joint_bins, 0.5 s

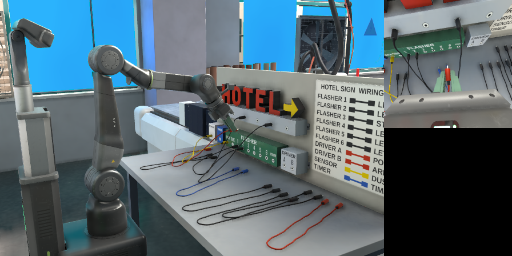R joints -4 12 88 -5 46 11, 577 -45 1064, 57 -3 -82, -7 -100 -1, 12. Torso joints 337. Base. Camera -210 -1261 1383, 44 87 -21, 89 -45 -2

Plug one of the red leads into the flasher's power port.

160 156 120 160 108 72 0 128 128 128 128
